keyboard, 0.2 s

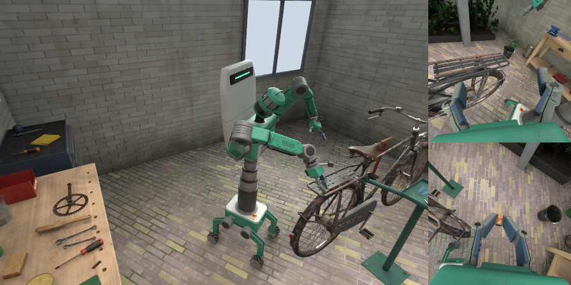R 561 805 945, 47 80 -38, -63 0 -78, 15. L 751 823 1543, -12 38 -92, -90 -43 -6, 116. Base. Camera 1033, 0 49 87, 100 0 0

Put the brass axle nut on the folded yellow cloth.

R> x6 B -24 -29 -2.8
